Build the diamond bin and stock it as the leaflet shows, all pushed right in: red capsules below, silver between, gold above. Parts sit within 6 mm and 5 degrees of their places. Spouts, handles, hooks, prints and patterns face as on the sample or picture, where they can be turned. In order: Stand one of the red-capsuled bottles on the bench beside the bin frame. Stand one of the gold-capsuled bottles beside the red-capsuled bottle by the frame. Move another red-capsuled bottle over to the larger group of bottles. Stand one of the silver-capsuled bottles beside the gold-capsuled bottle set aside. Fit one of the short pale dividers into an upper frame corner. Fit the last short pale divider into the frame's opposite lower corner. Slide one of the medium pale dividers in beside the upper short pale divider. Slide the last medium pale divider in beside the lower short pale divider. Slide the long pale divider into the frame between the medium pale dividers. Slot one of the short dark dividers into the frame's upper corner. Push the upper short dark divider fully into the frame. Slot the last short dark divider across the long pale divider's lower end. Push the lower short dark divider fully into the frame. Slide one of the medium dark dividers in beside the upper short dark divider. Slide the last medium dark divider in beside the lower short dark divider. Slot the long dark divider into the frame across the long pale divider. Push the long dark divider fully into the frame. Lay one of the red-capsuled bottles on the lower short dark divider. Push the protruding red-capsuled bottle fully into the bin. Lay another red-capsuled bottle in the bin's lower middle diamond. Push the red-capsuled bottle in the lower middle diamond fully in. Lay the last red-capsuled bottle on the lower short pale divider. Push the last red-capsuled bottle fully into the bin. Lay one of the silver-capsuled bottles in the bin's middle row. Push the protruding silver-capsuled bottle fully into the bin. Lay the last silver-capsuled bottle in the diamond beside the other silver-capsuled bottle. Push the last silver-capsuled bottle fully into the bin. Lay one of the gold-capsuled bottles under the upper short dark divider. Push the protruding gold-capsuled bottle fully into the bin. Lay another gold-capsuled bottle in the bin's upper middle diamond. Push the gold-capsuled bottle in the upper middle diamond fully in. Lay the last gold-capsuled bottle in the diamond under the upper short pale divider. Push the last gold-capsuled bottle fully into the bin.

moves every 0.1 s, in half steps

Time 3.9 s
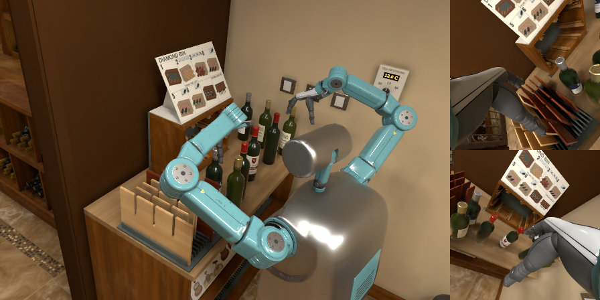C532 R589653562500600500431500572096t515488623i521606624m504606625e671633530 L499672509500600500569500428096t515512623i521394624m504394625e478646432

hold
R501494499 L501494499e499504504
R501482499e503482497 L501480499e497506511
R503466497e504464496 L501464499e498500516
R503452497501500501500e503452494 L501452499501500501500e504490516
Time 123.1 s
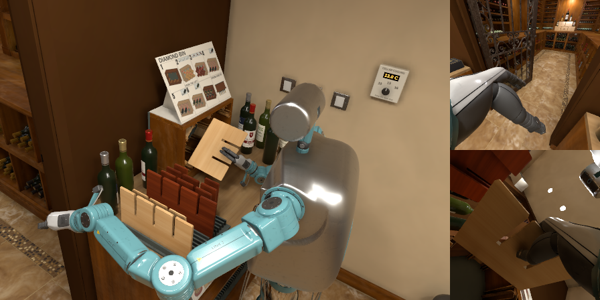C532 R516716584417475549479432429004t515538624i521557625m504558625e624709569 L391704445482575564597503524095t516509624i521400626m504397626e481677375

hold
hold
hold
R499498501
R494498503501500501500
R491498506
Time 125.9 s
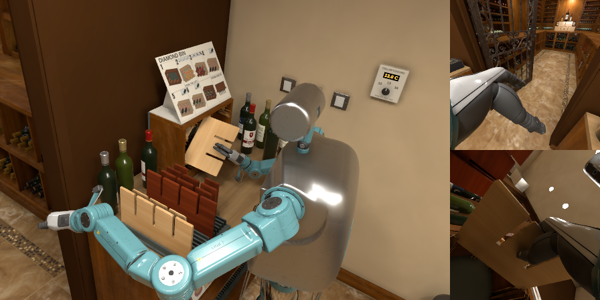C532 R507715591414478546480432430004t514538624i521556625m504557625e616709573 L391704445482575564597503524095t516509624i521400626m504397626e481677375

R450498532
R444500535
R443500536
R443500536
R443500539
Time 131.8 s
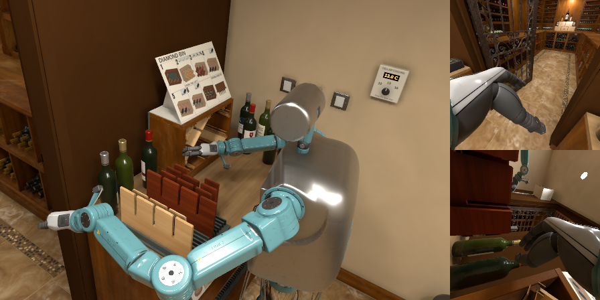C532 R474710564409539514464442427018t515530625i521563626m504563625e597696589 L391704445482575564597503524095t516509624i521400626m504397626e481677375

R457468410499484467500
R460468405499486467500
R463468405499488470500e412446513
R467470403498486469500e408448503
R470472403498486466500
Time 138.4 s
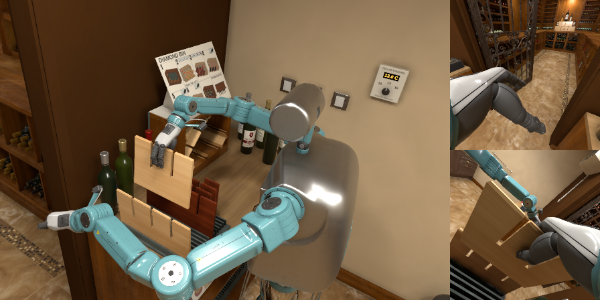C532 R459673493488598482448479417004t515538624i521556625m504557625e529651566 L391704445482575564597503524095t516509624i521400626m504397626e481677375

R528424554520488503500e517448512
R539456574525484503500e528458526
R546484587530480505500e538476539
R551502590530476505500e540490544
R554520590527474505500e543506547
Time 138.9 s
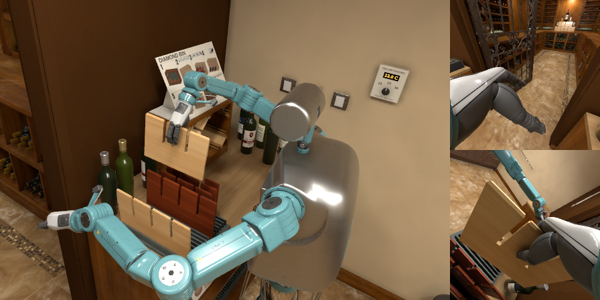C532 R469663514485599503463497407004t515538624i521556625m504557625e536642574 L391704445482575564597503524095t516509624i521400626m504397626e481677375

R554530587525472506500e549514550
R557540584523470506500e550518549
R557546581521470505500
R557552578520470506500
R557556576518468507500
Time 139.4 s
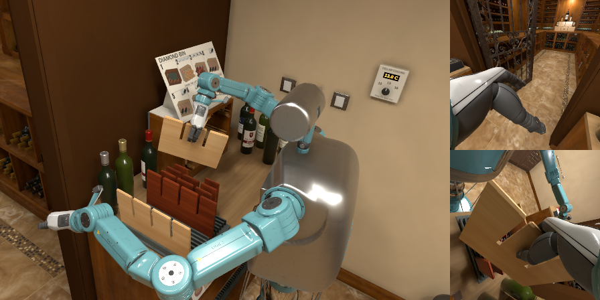C532 R484673537475595518488516402004t515538624i521556625m504557625e551648587 L391704445482575564597503524095t516509624i521400626m504397626e481677375

R557558576517468506500
R557560573516470504500
R557560573516470504500e575524531
R557560573517468506500e575520525
R557560573517468506500e576520521
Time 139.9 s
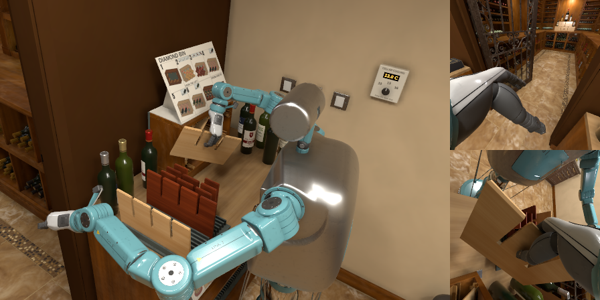C532 R499690558463590523516530406004t515538624i521556625m504557625e571656596 L391704445482575564597503524095t516509624i521400626m504397626e481677375

R557560573516468504500e573520515
R554560573514468506500e578516511
R554560573515468507500
R557558573520470506500
R557556573521470505500
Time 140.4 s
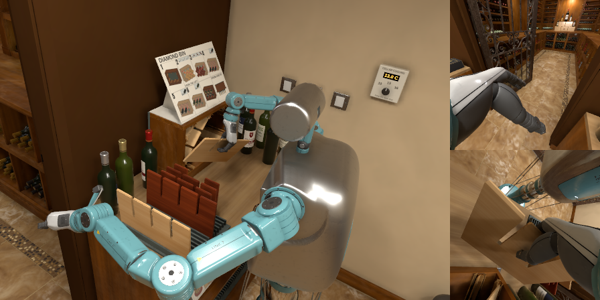C532 R513706578451584523539545420004t515538624i521556625m504557625e592661599 L391704445482575564597503524095t516509624i521400626m504397626e481677375

R553554569524470505500
R552550564527472505500
R550544557528476506500
R547538551530478505500
R542532546534482503500
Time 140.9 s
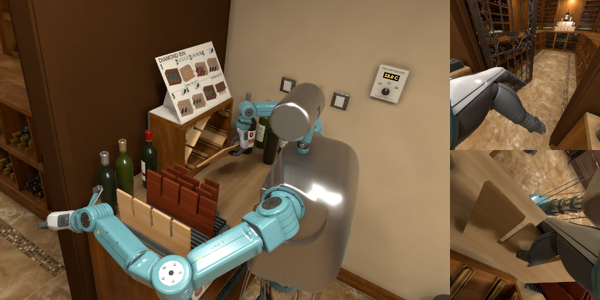C532 R526719595441575530554564445004t515538624i521556625m504557625e609660597 L391704445482575564597503524095t516509624i521400626m504397626e481677375

R536528540535486505500
R532522533535488505500
R529516527537490503500
R525512523537492503500
R524512522537494506500
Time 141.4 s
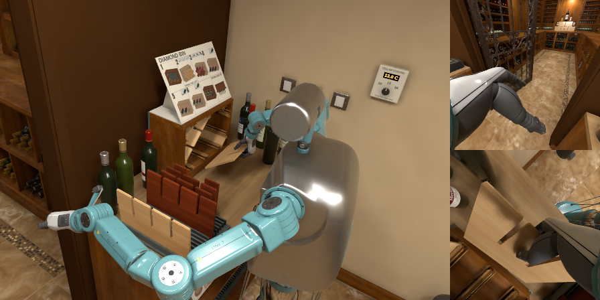C532 R535725605434560545556580476004t515537624i521556625m504556625e618658594 L391704445482575564597503524095t516509624i521400626m504397626e481677375

R524512522537494506500
R525510520538494505500
R524510522538494505500
R522510523538492505500
R522512523538492505500
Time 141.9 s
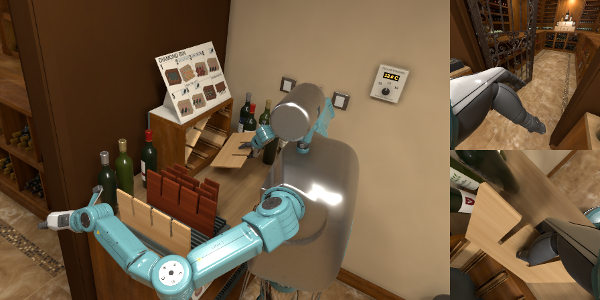C532 R541727611428538558552585509004t515537624i521556625m504556625e621657593 L391704445482575564597503524095t516509624i521400626m504397626e481677375

R525512523538494505500
R524510522537494506500
R522510523537492506500
R522510526538492505500
R522510526538494505500
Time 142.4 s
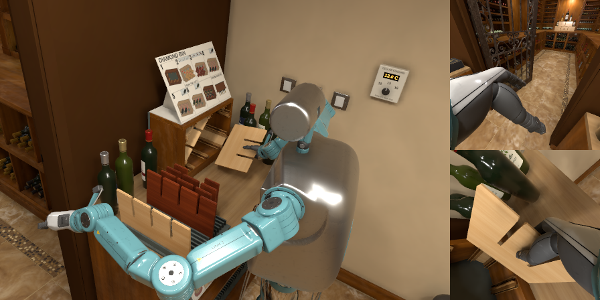C532 R547730618423513562546579541004t515537624i521556625m504556625e620659593 L391704445482575564597503524095t516509624i521400626m504397626e481677375

R511510523531494503500
R493506524523496503500
R487502521513498502500
R491500511504500501500
hold
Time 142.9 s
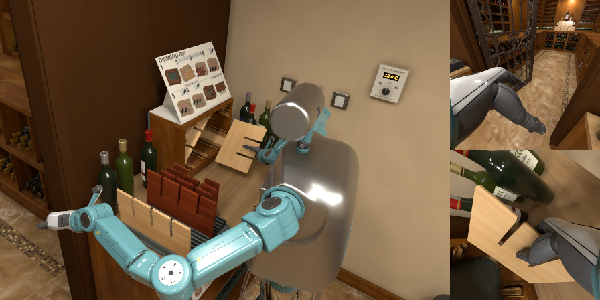C532 R547731623421501561543571555004t515537624i521556625m504556625e617663594 L391704445482575564597503524095t516509624i521400626m504397626e481677375

hold
hold
hold
R491502503506500506500
R483504505508500511500
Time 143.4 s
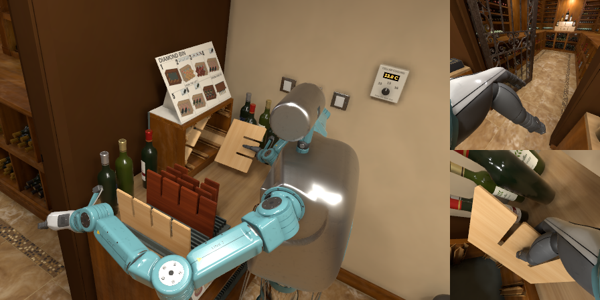C532 R546731623421498561542571556004t515537624i521556625m504556625e616664595 L391704445482575564597503524095t516509624i521400626m504397626e481677375

R479506507510500513500
R482504507510502513500
R490502504
R496500501
hold
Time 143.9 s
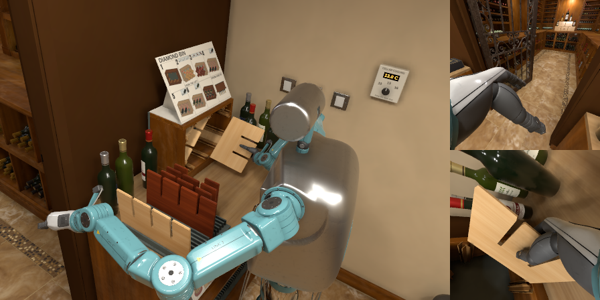C532 R542732625422489561537571560004t515537624i521556625m504556625e612669596 L391704445482575564597503524095t516509624i521400626m504397626e481677375

hold
R500498500
R500498500501500501500
hold
hold
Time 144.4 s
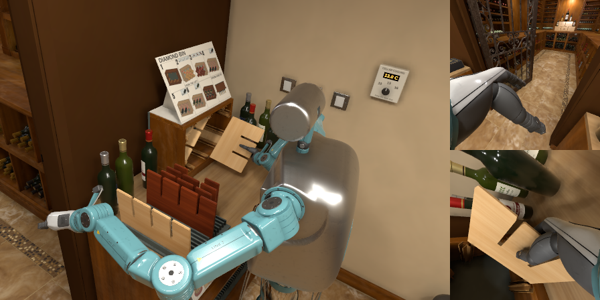C532 R542731625422488561536571560004t515537624i521556625m504556625e612669596 L391704445482575564597503524095t516509624i521400626m504397626e481677375

hold
R499498501
R494498503
R491498506
R490498507t503519493i499487495m500493497
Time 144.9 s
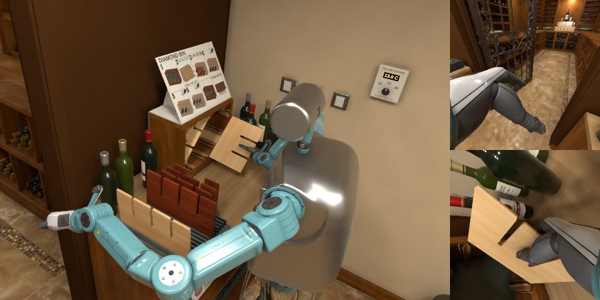C532 R541731625422488561536571560004t515537624i521556625m504556625e611669596 L391704445482575564597503524095t516509624i521400626m504397626e481677375

R490498507
R491500506
R491500506
R491500506
R490500504
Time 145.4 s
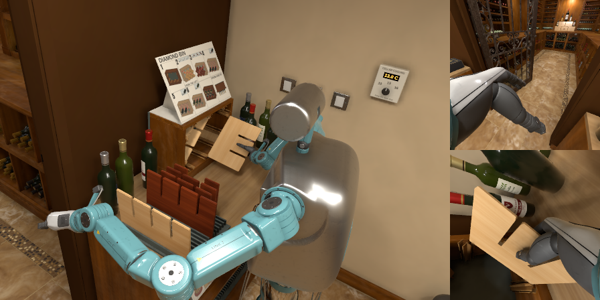C532 R539731627422488561536571560004t515537624i521556625m504556625e610670596 L391704445482575564597503524095t516509624i521400626m504397626e481677375

R489504500
R489504500
R489502503499498499500
R490496507
R499500499501500501500
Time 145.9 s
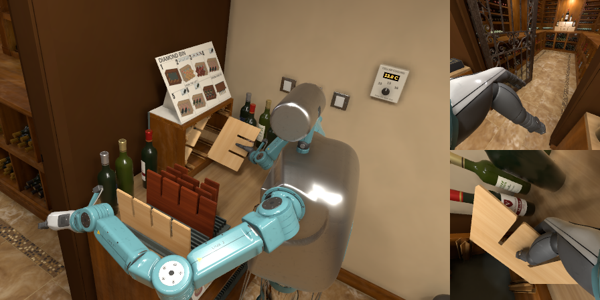C532 R537732627421489561537571560004t515537624i521555625m504556625e609670596 L391704445482575564597503524095t516509624i521400626m504397626e481677375

R497500497
hold
R497500500499500501500
hold
hold
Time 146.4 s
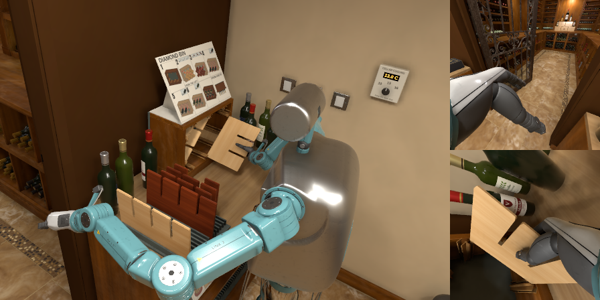C532 R537732627422488562536571560004t515537624i521555625m504556625e609671596 L391704445482575564597503524095t516509624i521400626m504397626e481677375

R506500492
R516500485
R524500482
R527498485
R519498490
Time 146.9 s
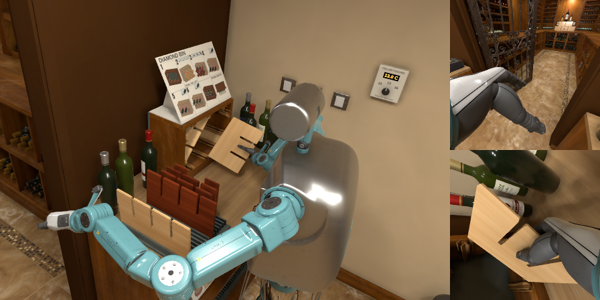C532 R541732624422488561536571560004t515537624i521555625m503556625e611670596 L391704445482575564597503524095t516509624i521400626m504397626e481677375

hold
hold
hold
hold
R500500503506502503500
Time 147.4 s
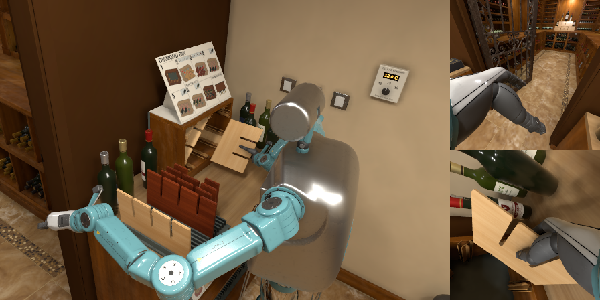C532 R542732624422488561536571560004t515537624i521556625m504556625e611670596 L391704445482575564597503524095t516509624i521400626m504397626e481677375

R500500506510502507500
R500500506511502509500
R499500504511502506500
R500500503
R500500500501500501500
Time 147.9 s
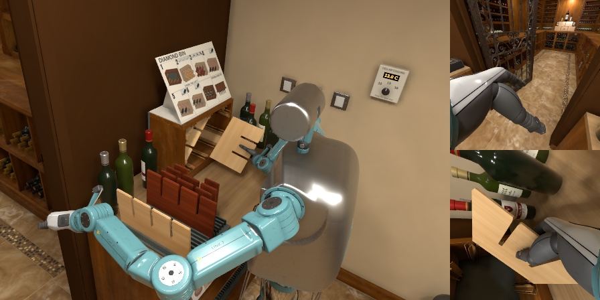C532 R542732625424479561534568565004t515537624i521556625m504556625e608673596 L391704445482575564597503524095t516509624i521400626m504397626e481677375

hold
hold
hold
R499498501t502520492m501495497
R494496503499500501500
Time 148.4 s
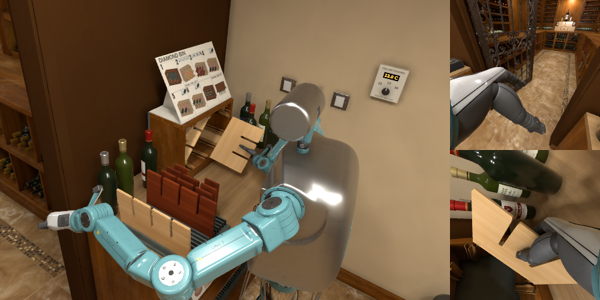C532 R542732625424479561534568565004t515537624i521556625m504556625e608673596 L391704445482575564597503524095t516509624i521400626m504397626e481677375

R493496504
R491498506
R490498507500500500500
R490498507
R491500506
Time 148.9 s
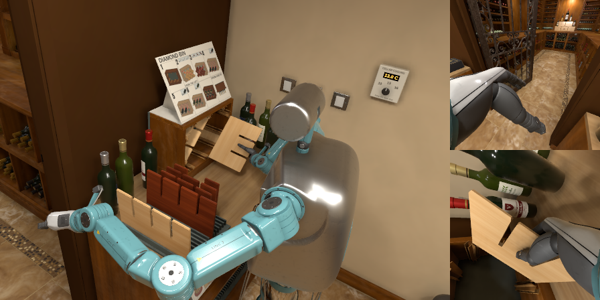C532 R540732627424480562534568565004t515537624i521556625m504556624e608673596 L391704445482575564597503524095t516509624i521400626m504397626e481677375

R490500504
R490500504
R490502501
R489504500
R500500500
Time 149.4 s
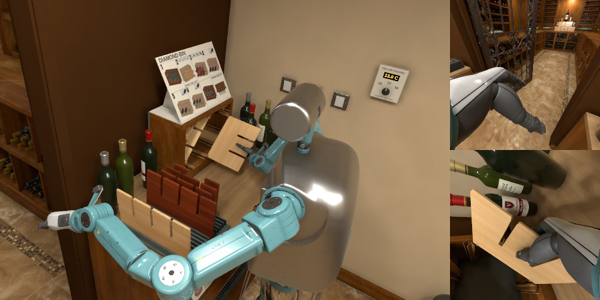C532 R537732627424480562534569564004t515537624i521556625m504556624e606674596 L391704445482575564597503524095t516509624i521400626m504397626e481677375

hold
hold
hold
hold
R500498500
hold
